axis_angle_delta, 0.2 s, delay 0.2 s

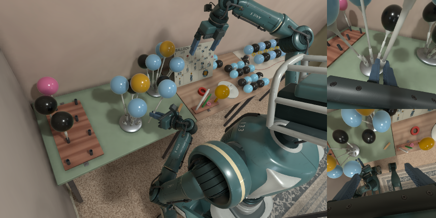R 477 -54 469, 0 0 -100, 0 -100 0, 110. L 443 138 137, 82 35 -45, 28 -94 -20, 10. Base. Camera 43 534 908, 41 -47 -78, -51 -83 23

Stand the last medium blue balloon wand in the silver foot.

right position: 0.0 0.0 0.0
left position: 1.1 0.4 -0.1; rotation: -0.94 0.25 -0.22 0.1; gripper: 0.6
base: 0.0 0.0 0.0
